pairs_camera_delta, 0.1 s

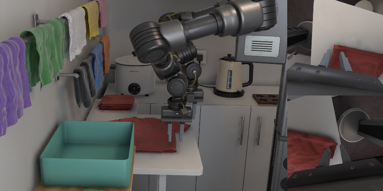R 195 90 1695, -1 96 29, 100 2 -2, 30. L 119 160 1466, -2 95 30, -100 -2 1, 30. Base. Camera 645, 1 -95 -30

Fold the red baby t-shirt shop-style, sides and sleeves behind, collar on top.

R: position x=+0 y=-1 z=+3 rotation rx=+0.0 ry=+0.5 rz=+0.2 | L: position x=-2 y=-1 z=+3 rotation rx=+0.0 ry=+0.5 rz=+0.2 | base forward=+0 left=+0 turn_left=+0.9
